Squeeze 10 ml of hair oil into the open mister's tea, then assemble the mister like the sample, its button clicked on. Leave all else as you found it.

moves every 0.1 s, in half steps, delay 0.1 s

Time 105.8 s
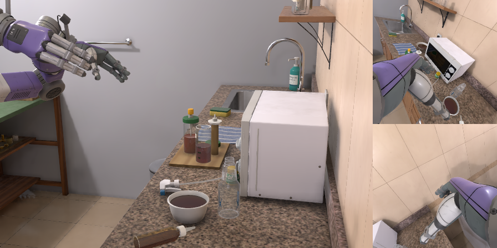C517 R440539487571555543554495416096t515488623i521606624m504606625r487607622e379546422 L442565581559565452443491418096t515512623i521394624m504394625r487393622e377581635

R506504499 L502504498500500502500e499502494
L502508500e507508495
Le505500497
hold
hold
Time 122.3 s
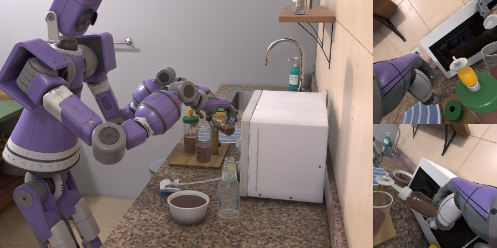C517 R526618629529592526581462544035t516519625i521569625m504569625r487569621e441610557 L516627695536593492409537520038t515480624i521427625m504427625r488426622e423641714

hold
hold
hold
hold
R501492506493494493500t499512498i499494499r501500500
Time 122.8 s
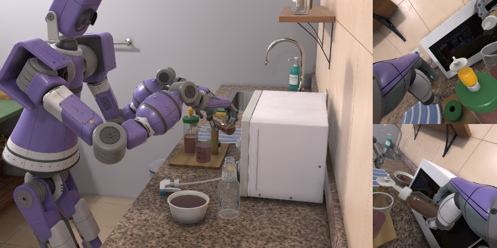C517 R526618629529592527581461544035t516519625i521569625m504569625r487569621e441610558 L516627695536593492409537520038t515480624i521427625m504427625r488426622e423641714

R503482515483484482500t498510498i499495499m500497499
R505472525477476473500m500498499
R506468530472472468500t499509498i500495499
R504468531468470465500t500509499
R504466531468468463500t501508499i500496499
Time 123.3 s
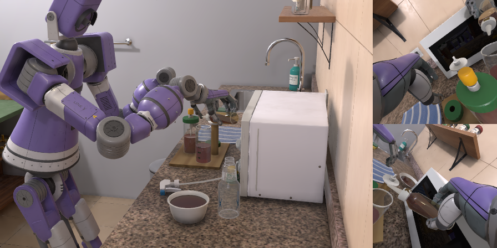C517 R528612634544588517562456565036t514518624i521569625m504569625r488570621e444606558 L516627695536593492409537520038t515480624i521427625m504427625r488426622e423641714

R502468533468466463500
R500470533468468463500
R494476533468470463500m500498500r499500500
R487478534469472461500
R481482535471474460500
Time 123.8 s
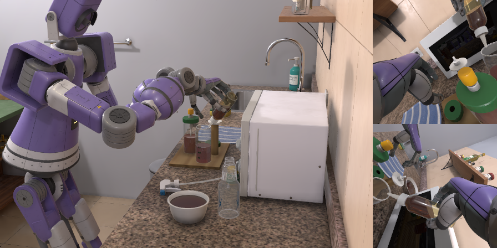C517 R529604643569572509525464590036t514519624i521569625m504569625r488570621e449598558 L516627695536593492409537520038t515480624i521427625m504427625r488426622e423641714

R475484536471472460500
R471486535471474460500
R471490533473476460500
R476492528479480470500
R484494519486486479500
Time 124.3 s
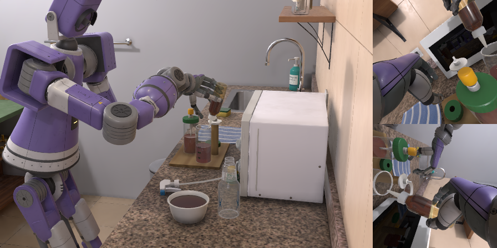C517 R523599652589545512493486599036t514519624i521569625m504569625r487570621e449596558 L516627695536593492409537520038t515480624i521427625m504427625r488426622e423641714

R492496511492492488500
hold
hold
R500500500500500500500
hold
